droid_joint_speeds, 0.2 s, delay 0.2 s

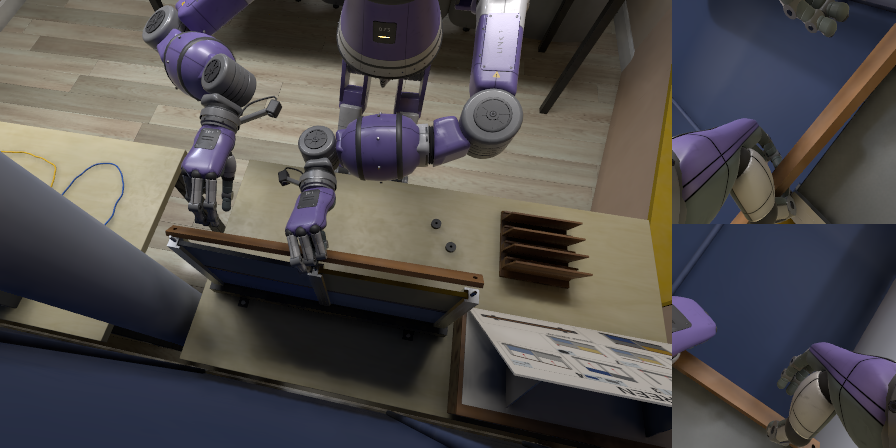R joints 58 56 -38 128 9 -64 62, 562 -211 1092, 60 3 -80, 80 -4 60, 42, tips 15 19 124, 24 76 125, 7 75 125, -9 40 66. L joints 93 9 -96 89 -17 -92 80, 627 -35 1056, 76 32 -57, -63 15 -76, 5, tips 16 -32 104, 19 -59 106, 6 -45 64, -10 -38 58. Torso joints 471. Base. Camera 799 63 1657, -40 -12 -91, -20 98 -4

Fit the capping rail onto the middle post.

[0.01, -0.01, -0.01, -0.02, 0.00, 0.01, -0.01, 0.56, 0.000, 0.000, 0.000, 0.000, 0.000, 0.000, 0.000, 0.000, 0.000, 0.000, 0.000, 0.000, 0.00, 0.00, 0.00, 0.00, 0.00, 0.00, 0.00, 0.94, 0.000, 0.000, 0.000, 0.000, 0.000, 0.000, 0.000, 0.000, 0.000, 0.000, 0.000, 0.000, 0.000, 0.000, 0.000, 0.00]
